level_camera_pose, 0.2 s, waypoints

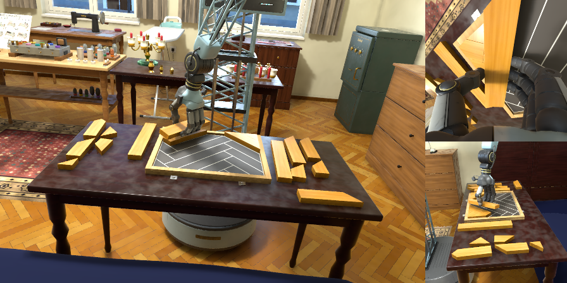R -82 521 1208, -20 97 14, 76 24 -60, 47, tips 0 -34 175, 30 36 178, 0 36 178, -30 36 177. Camera 612, 4 43 90, 100 -8 0
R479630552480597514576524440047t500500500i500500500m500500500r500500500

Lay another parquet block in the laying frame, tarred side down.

R490632552480596519569527433032t500511497i500493499m500494499r500494499
